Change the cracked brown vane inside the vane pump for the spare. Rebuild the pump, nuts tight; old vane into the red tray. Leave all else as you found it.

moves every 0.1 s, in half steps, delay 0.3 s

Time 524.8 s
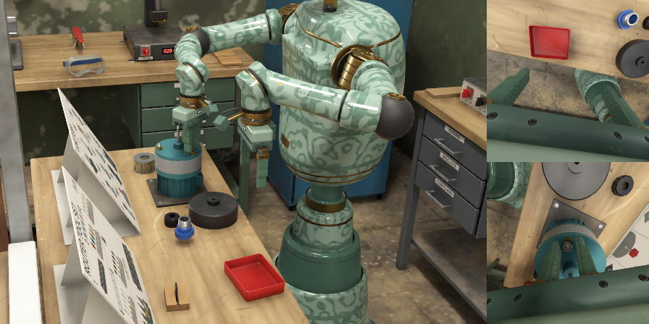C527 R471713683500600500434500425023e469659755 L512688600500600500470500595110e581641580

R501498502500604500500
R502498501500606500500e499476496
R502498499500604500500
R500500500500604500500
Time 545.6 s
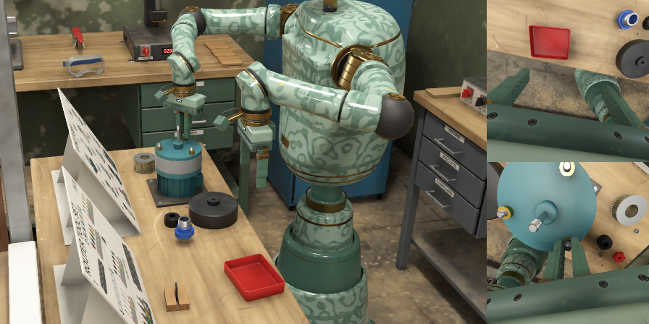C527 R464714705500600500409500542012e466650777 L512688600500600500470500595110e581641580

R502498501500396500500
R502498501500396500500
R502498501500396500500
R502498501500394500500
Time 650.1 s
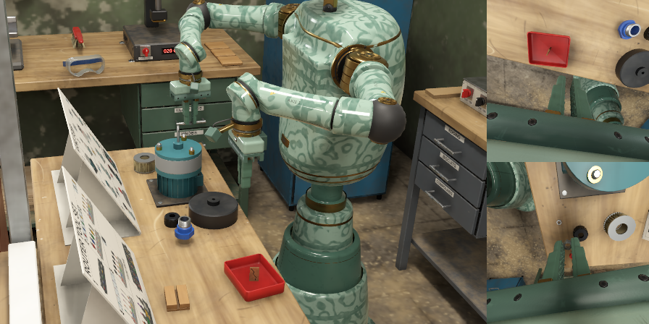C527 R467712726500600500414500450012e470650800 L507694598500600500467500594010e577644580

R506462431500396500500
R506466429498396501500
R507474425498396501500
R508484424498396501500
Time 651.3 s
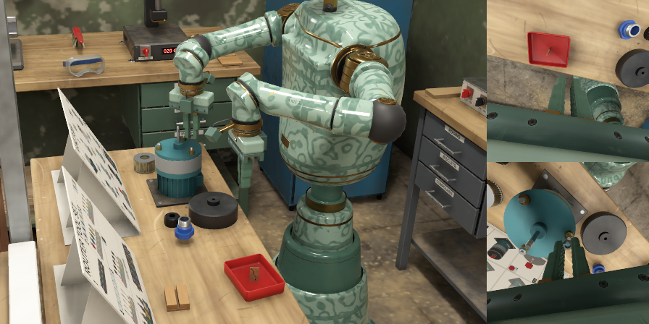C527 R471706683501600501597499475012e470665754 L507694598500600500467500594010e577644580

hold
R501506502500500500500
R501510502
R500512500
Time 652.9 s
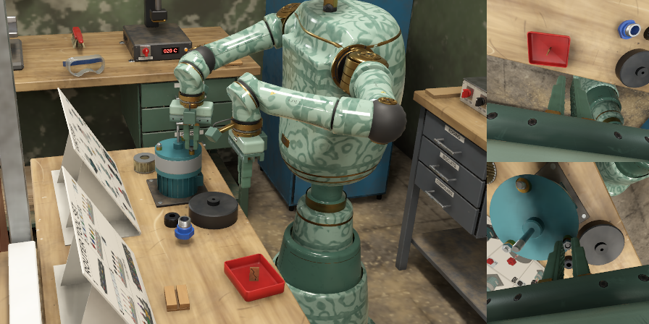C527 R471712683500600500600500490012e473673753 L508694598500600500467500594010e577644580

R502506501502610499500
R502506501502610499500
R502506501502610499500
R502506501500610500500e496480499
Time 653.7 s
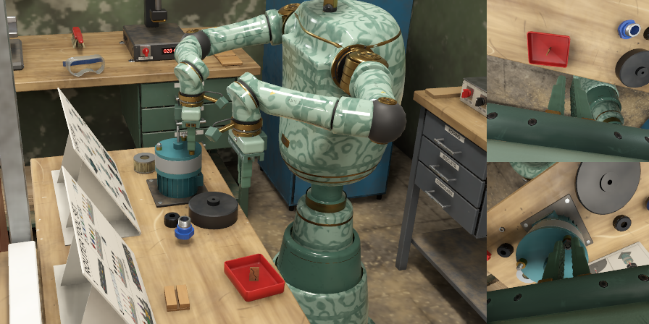C527 R471712683500600500492500400012e469661755 L507694598500600500467500594010e577644580

R502506501500610500500
R502506501501610498500
R502506501501610498500
R502506501500608500500
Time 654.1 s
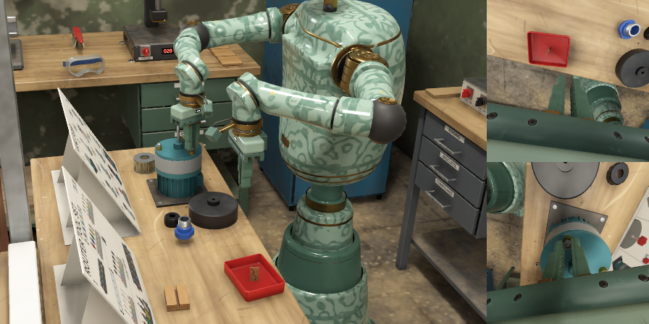C527 R471712683500600500421500438012e468654755 L508694598500600500467500594010e577644580

R502506501500608500500
R501506502502608499500
R501506502502608499500
R501506502502608499500e503476497
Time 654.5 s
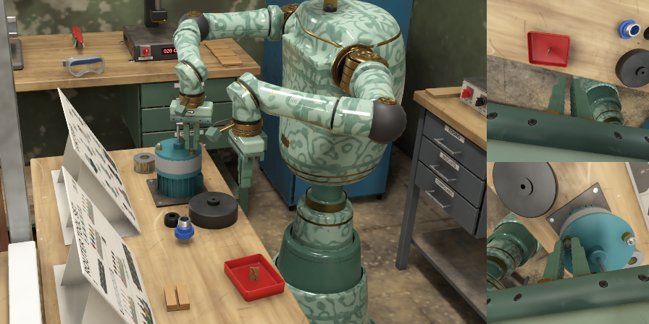C527 R471712683500600500401500516012e468647754 L508694598500600500467500594010e577644580

R501506502500610500500
R501506502500610500500
R501508504502610499500
R501508504502602499500
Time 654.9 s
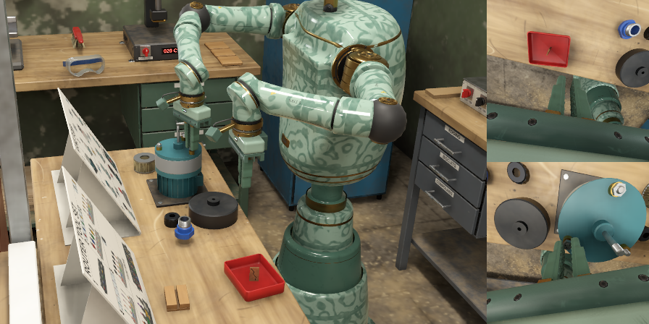C527 R471712683500600500444500583012e469640753 L508694598500600500467500594010e577644580

R499506504502564501500
hold
hold
hold
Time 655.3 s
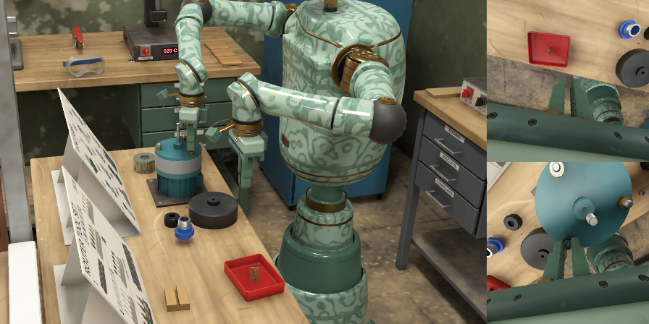C527 R471712683501600499521500598012e470633751 L508694598500600500467500594010e577644580

R499506504500500500511
hold
R501504502
hold
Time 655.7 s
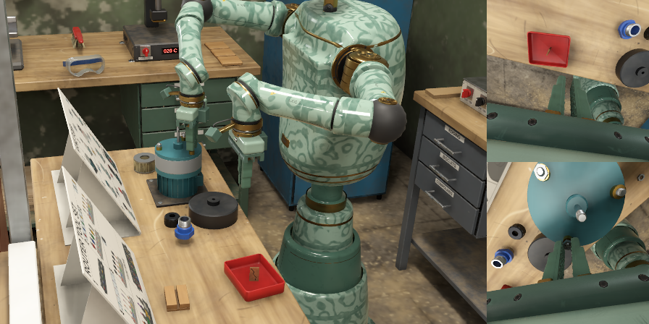C527 R471712682500600500531500595012e470632750 L508694598500600500467500594010e577644580

R502498499500476500500
R500498500500434500500
R501500502500406500500
R501500502500396500500
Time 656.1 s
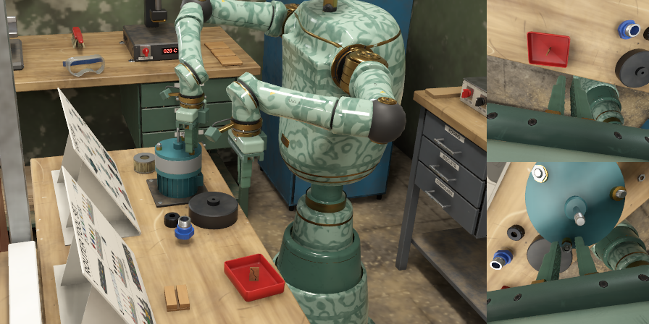C527 R471713683500600500531500595023e470633751 L507694598500600500467500594010e577644580

R502500499500394500500
R502500499500396500500
R500500500500396500500
R500500500500394500500
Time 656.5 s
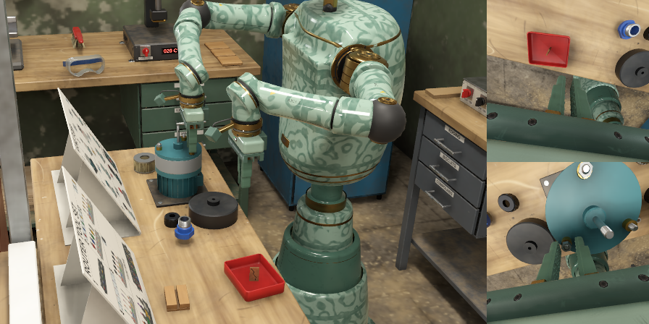C527 R471713683500600500468500595023e469638753 L507694598500600500467500594010e577644580

R500498500500396500500
R500498500500396500500
R502500499500396500500
R502500501500396500500
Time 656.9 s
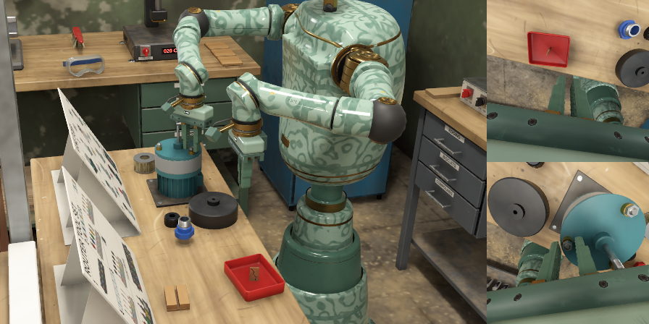C527 R471713683500600500409500543023e468646754 L507694598500600500467500594010e577644580

R501500502500396500500
R500500500500396500500
R500500500500396500500
R500500500500396500500
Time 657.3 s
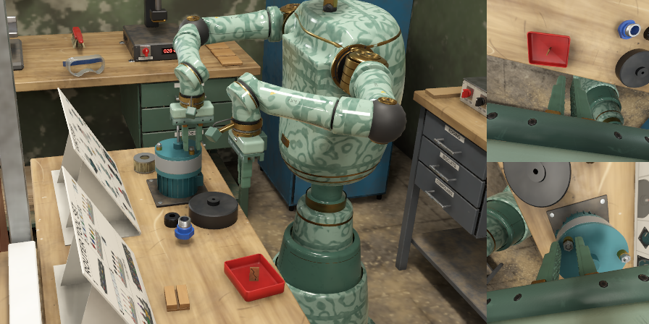C527 R471713683501600500407501464023e468652755 L507694598500600500467500594010e577644580

R500498500498394501500e506538498
R502498499498394501500
R502500501500396500500
R500500500500394500500
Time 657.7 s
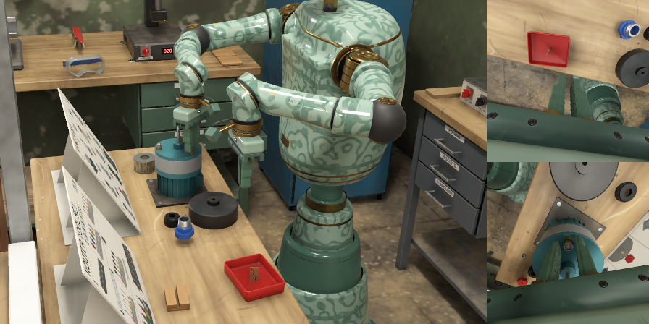C527 R471713683501600501460501408023e469658755 L507694598500600500467500594010e577644580

R500500500500396500500
R500500500500396500500
R502500499498396501500
R502498499498396501500e513534496
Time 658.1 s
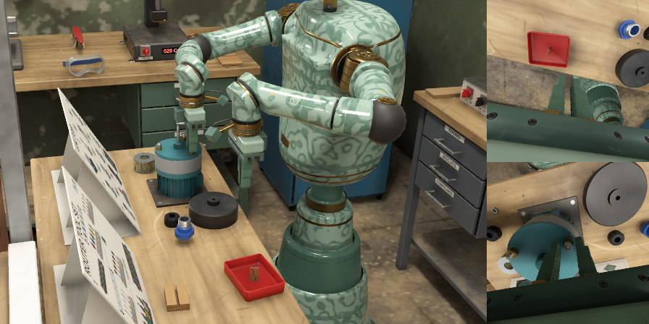C527 R471713683501600500540500408023e470665755 L507694598500600500467500594010e577644580

R500498500500396500500
R500500500500396500500
R500500500500418500500
R501500502501462502500
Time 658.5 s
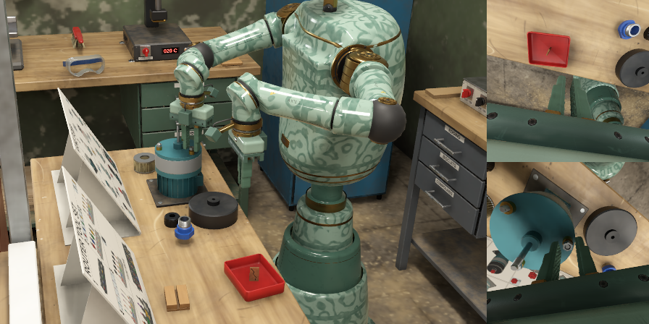C527 R471713683500600500594500465023e472672754 L507694598500600500467500594010e577644580

hold
hold
hold
R500498500500500500477
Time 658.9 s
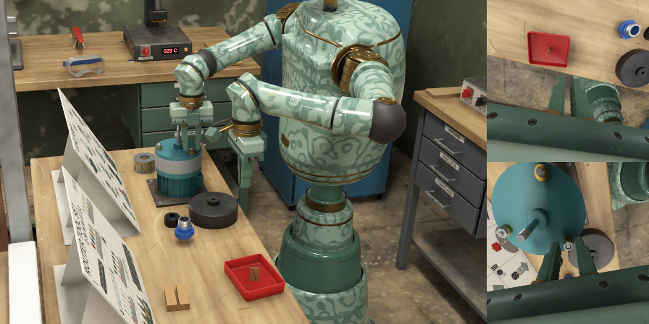C527 R471713683500600500598500521023e474676753 L507694598500600500467500594010e577644580

hold
hold
hold
R500500500500526500500
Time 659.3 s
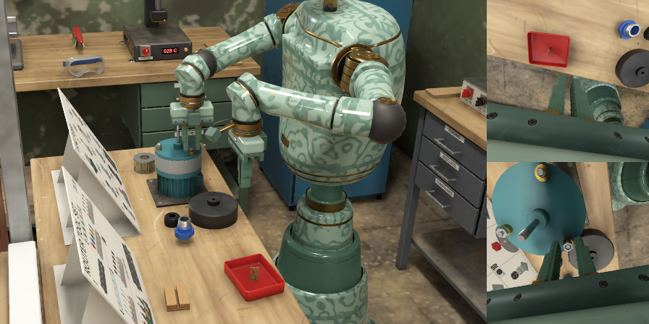C527 R471713683500600501598500521012e474676753 L507694598500600500467500594010e577644580

R500500500500568500500e493488504
R500500500500596500500
R500500500500604500500
R500500500500604500500
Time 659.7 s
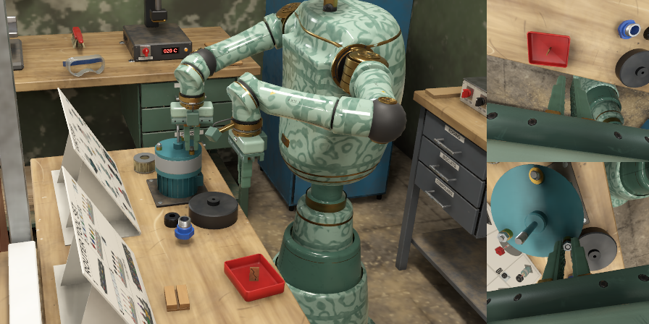C527 R471713683500600501600500506012e474675753 L507694598500600500467500594010e577644580

R500500500500604500500
R500500500500604500500e492476502
R500500500501604502500
R500500500501604502500
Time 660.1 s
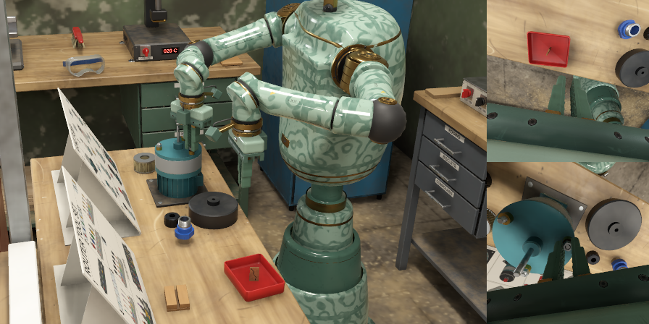C527 R471713683501600500574500433012e471669754 L508694598500600500467500594010e577644580

R500500500500604500500
R500500500500604500500
R500500500502604499500
R500498500502604499500
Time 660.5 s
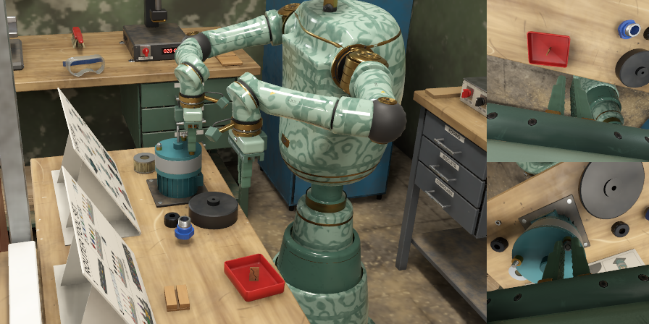C527 R471713683500600500503500400012e470663755 L507694598500600500467500594010e577644580

R500498500500604500500e498476499
R500498500500604500500
R500498500500604500500
R500498500501604502500
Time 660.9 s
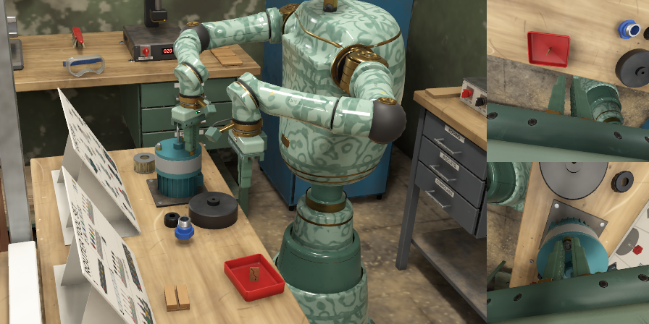C527 R471713683501600500430501429012e468656755 L507694598500600500467500594010e577644580

R500498500502604501500
R500498500502606499500
R500498500500606500500
R500498500500604500500
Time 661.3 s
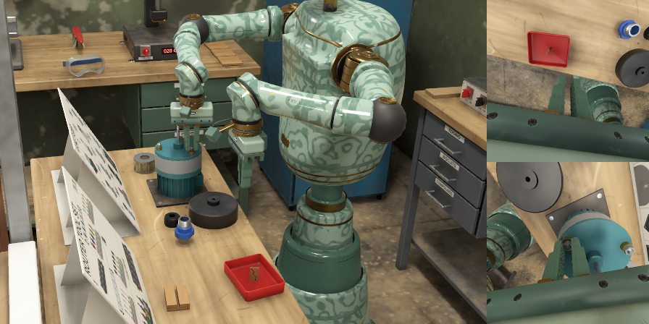C527 R471713683500600500400500500012e468650754 L507694598500600500467500594010e577644580

R500498500501602502500
R500498500501604502500
R500498500501604502500
R500498500500604500500
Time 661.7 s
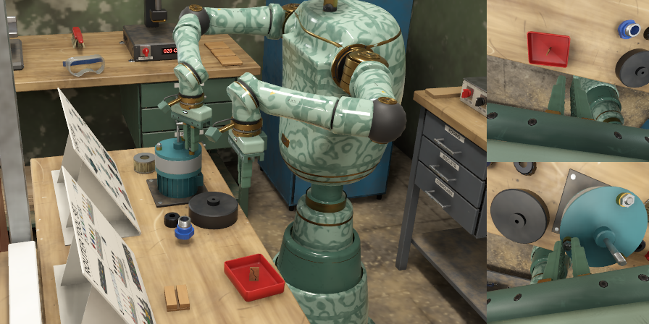C527 R471713683501600500431501573012e468643753 L507694598500600500467500594010e577644580

R500498500500606500500
R500498500501580502500
R500498500501536502500
R500498500500508500500
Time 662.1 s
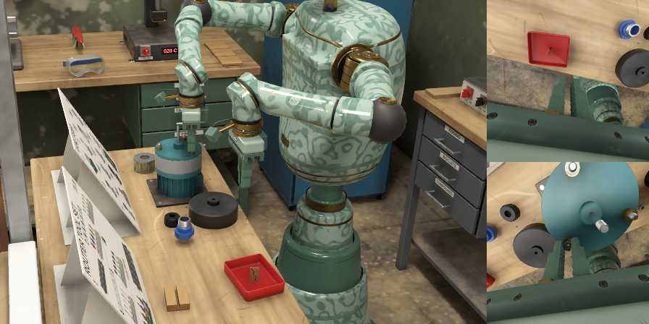C527 R471713683501600500505500600012e470635751 L507694598500600500467500594010e577644580

hold
R500498500500500500500
R500498500500500500511
hold
hold
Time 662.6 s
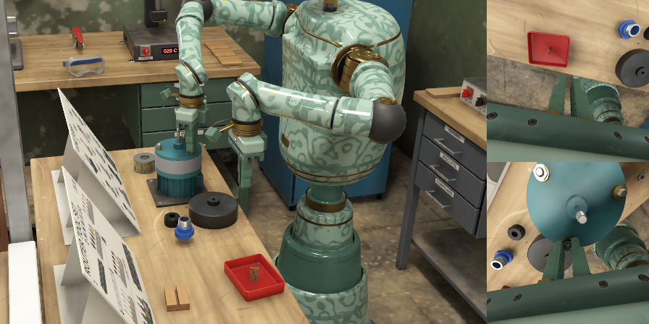C527 R471713683500600500531500595012e471632750 L507694598500600500467500594010e577644580

hold
R501500502500476500500
R501500502500434500500
R501500502500404500500
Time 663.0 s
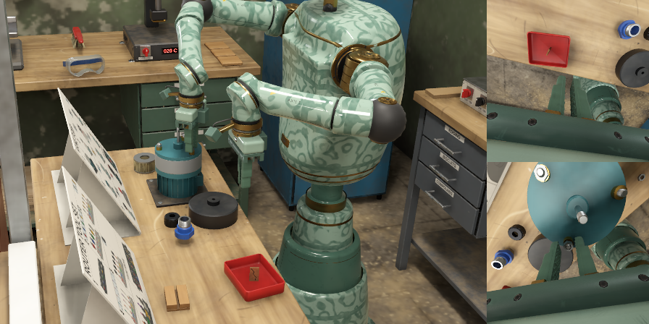C527 R471713682500600500531500595023e471632750 L507694598500600500467500594010e577644580

R502500501500396500500
R502500499500396500500
R502500499500394500500
R500500500500396500500
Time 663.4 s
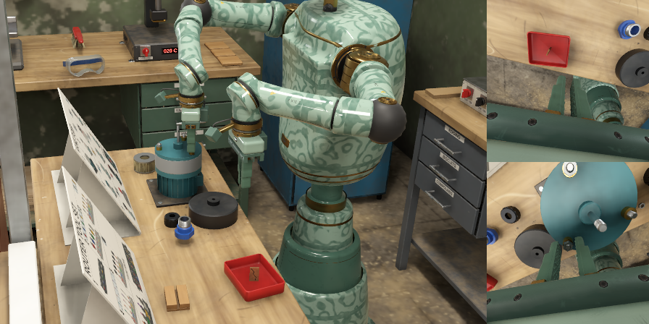C527 R471713683500600500487500599023e469636751 L507694598500600500467500594010e577644580

R501500502499396498500
R501498502500396500500
R500500500500394500500
R502500499500394500500
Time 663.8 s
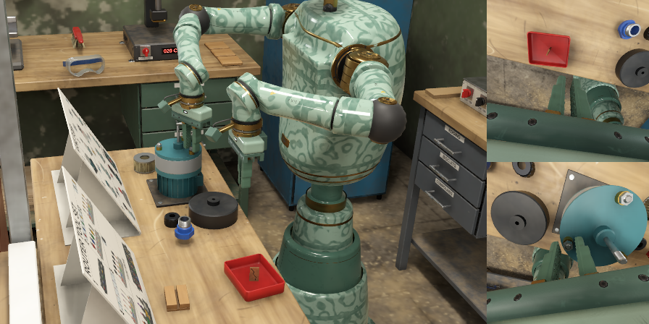C527 R471713683500600500420500560023e468643753 L507694598500600500467500594010e577644580

R502500499500396500500
R500500500500396500500e502536506
R501500502498396501500
R501500502500396500500
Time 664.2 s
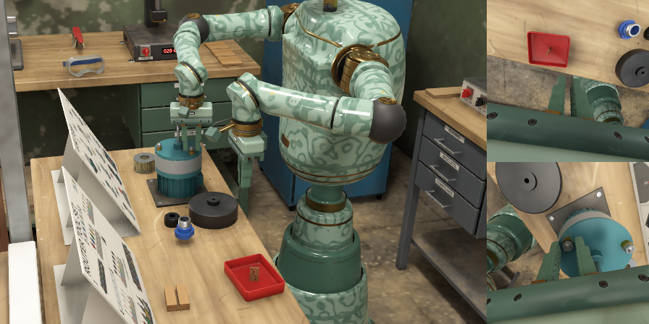C527 R471713683501600500401501484023e468650754 L507694598500600500467500594010e577644580

R500498500500396500500
R502498499500396500500
R502500499498394501500
R500500500498394501500
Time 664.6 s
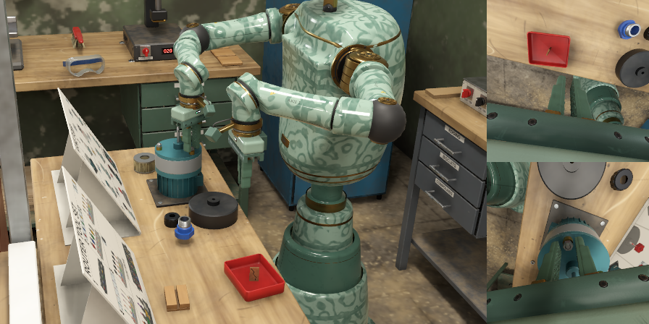C527 R471713683501600500443501418023e469657755 L507694598500600500467500594010e577644580

R501500502500396500500e508534498
R502500501500396500500
R502500499500396500500
R500498500500396500500
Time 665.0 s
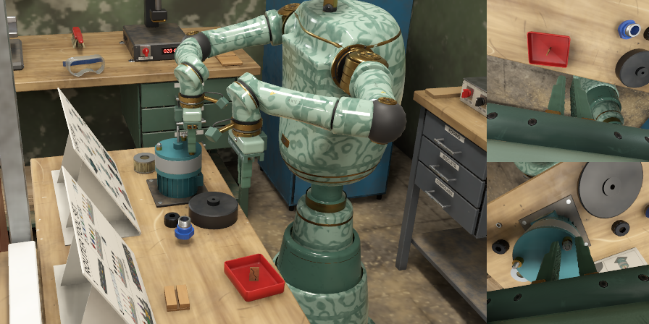C527 R471713683500600500520500402023e470663755 L507694598500600500467500594010e577644580

R500500500500396500500
R500500500498396501500e513532496
R501500502498396501500
R502500501500420500500
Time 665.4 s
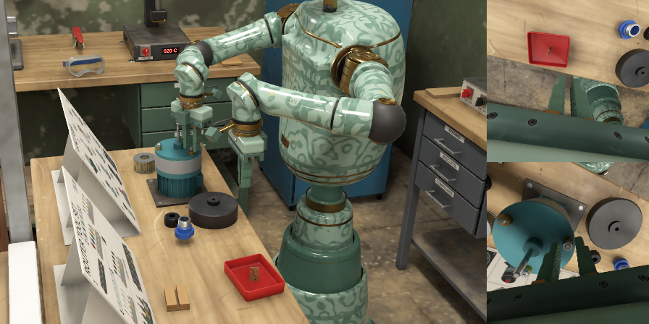C527 R471713683501600501585500447023e472670754 L507694598500600500467500594010e577644580

R502500499500462500500
hold
hold
R501498502501502502477
